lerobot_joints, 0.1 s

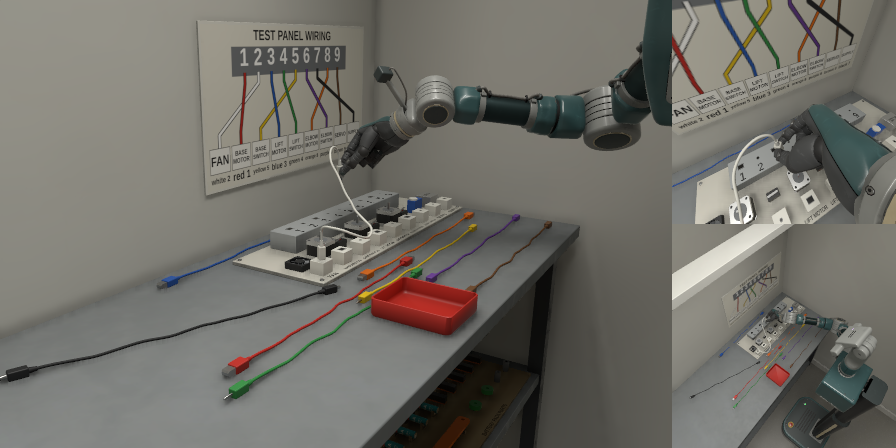R joints 35 45 -42 98 19 -56 103, 660 -206 154, 46 48 -75, 72 -70 -1, 0, tips 15 36 124, 16 57 126, 7 45 63, -11 43 56, -22 42 51. Torso joints 781. Base. Camera 13 854 399, 51 -81 -28, -85 -53 1
{"j1.pos": 34.6, "j2.pos": 45.4, "j3.pos": -41.5, "j4.pos": 98.2, "j5.pos": 19.4, "j6.pos": -55.6, "j7.pos": 102.7, "grip.pos": 0, "thumb_x.pos": 15.1, "thumb_y.pos": 36.1, "thumb_z.pos": 123.7, "index_x.pos": 16.3, "index_y.pos": 56.6, "index_z.pos": 125.6, "middle_x.pos": 6.6, "middle_y.pos": 44.6, "middle_z.pos": 63.2, "ring_x.pos": -10.6, "ring_y.pos": 42.7, "ring_z.pos": 56.2, "little_x.pos": -22.0, "little_y.pos": 41.5, "little_z.pos": 51.3, "t1.pos": 780.5, "forward.pos": 0.0, "left.pos": 0.0, "turn_left.pos": 0.0}

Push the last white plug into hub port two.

{"j1.pos": 34.8, "j2.pos": 36.6, "j3.pos": -42.4, "j4.pos": 88.2, "j5.pos": 11.6, "j6.pos": -50.2, "j7.pos": 104.7, "grip.pos": 0, "thumb_x.pos": 19.2, "thumb_y.pos": 62.7, "thumb_z.pos": 111.9, "index_x.pos": 21.9, "index_y.pos": 29.7, "index_z.pos": 112.5, "middle_x.pos": 6.5, "middle_y.pos": 44.6, "middle_z.pos": 63.9, "ring_x.pos": -10.8, "ring_y.pos": 42.9, "ring_z.pos": 55.9, "little_x.pos": -21.5, "little_y.pos": 41.5, "little_z.pos": 51.2, "t1.pos": 780.6, "forward.pos": 0.0, "left.pos": 0.0, "turn_left.pos": 0.0}
